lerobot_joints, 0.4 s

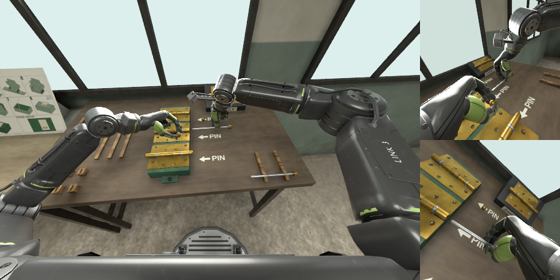R joints 91 20 -94 88 69 -76 66, 537 -26 885, -21 -2 -98, 97 8 -21, 4, tips 15 38 124, 24 56 125, 6 56 125, -10 43 56, -22 42 51. L joints 35 54 -31 120 76 -54 28, 454 126 932, -4 -56 -83, -89 39 -22, 10, tips 16 -36 123, 23 -62 125, 6 -61 124, -10 -43 56, -22 -42 51. Torso joints 353. Base. Head 0 50. Camera 100 2 1317, 64 0 -77, 0 -100 0
{"right_j1.pos": 91.3, "right_j2.pos": 20.2, "right_j3.pos": -93.9, "right_j4.pos": 87.6, "right_j5.pos": 68.6, "right_j6.pos": -75.8, "right_j7.pos": 66.5, "right_grip.pos": 4, "right_thumb_x.pos": 15.0, "right_thumb_y.pos": 37.7, "right_thumb_z.pos": 123.8, "right_index_x.pos": 23.7, "right_index_y.pos": 55.9, "right_index_z.pos": 125.1, "right_middle_x.pos": 5.8, "right_middle_y.pos": 56.5, "right_middle_z.pos": 124.8, "right_ring_x.pos": -9.9, "right_ring_y.pos": 43.4, "right_ring_z.pos": 55.6, "right_little_x.pos": -22.0, "right_little_y.pos": 42.2, "right_little_z.pos": 50.7, "left_j1.pos": 35.5, "left_j2.pos": 53.5, "left_j3.pos": -31.1, "left_j4.pos": 119.5, "left_j5.pos": 76.3, "left_j6.pos": -54.5, "left_j7.pos": 28.3, "left_grip.pos": 10, "left_thumb_x.pos": 15.8, "left_thumb_y.pos": -36.1, "left_thumb_z.pos": 123.3, "left_index_x.pos": 23.3, "left_index_y.pos": -61.6, "left_index_z.pos": 125.2, "left_middle_x.pos": 6.5, "left_middle_y.pos": -60.7, "left_middle_z.pos": 124.4, "left_ring_x.pos": -10.4, "left_ring_y.pos": -42.9, "left_ring_z.pos": 55.7, "left_little_x.pos": -21.9, "left_little_y.pos": -42.2, "left_little_z.pos": 50.8, "t1.pos": 353.0, "forward.pos": 0.0, "left.pos": 0.0, "turn_left.pos": 0.0, "pan.pos": -0.1, "tilt.pos": 49.9}

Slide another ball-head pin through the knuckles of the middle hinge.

{"right_j1.pos": 91.1, "right_j2.pos": 20.3, "right_j3.pos": -93.9, "right_j4.pos": 87.7, "right_j5.pos": 68.4, "right_j6.pos": -75.6, "right_j7.pos": 66.6, "right_grip.pos": 0, "right_thumb_x.pos": 16.0, "right_thumb_y.pos": 47.6, "right_thumb_z.pos": 120.0, "right_index_x.pos": 22.8, "right_index_y.pos": 51.1, "right_index_z.pos": 123.6, "right_middle_x.pos": 6.3, "right_middle_y.pos": 52.2, "right_middle_z.pos": 122.5, "right_ring_x.pos": -10.0, "right_ring_y.pos": 43.6, "right_ring_z.pos": 55.5, "right_little_x.pos": -21.6, "right_little_y.pos": 42.2, "right_little_z.pos": 50.6, "left_j1.pos": 23.7, "left_j2.pos": 60.2, "left_j3.pos": -20.6, "left_j4.pos": 109.7, "left_j5.pos": 98.7, "left_j6.pos": -45.2, "left_j7.pos": 17.9, "left_grip.pos": 0, "left_thumb_x.pos": 15.9, "left_thumb_y.pos": -40.3, "left_thumb_z.pos": 122.0, "left_index_x.pos": 23.7, "left_index_y.pos": -59.6, "left_index_z.pos": 123.8, "left_middle_x.pos": 6.4, "left_middle_y.pos": -58.0, "left_middle_z.pos": 123.3, "left_ring_x.pos": -10.6, "left_ring_y.pos": -43.2, "left_ring_z.pos": 55.6, "left_little_x.pos": -21.2, "left_little_y.pos": -41.5, "left_little_z.pos": 51.3, "t1.pos": 354.4, "forward.pos": -0.1, "left.pos": -0.2, "turn_left.pos": 0.0, "pan.pos": -0.1, "tilt.pos": 49.9}
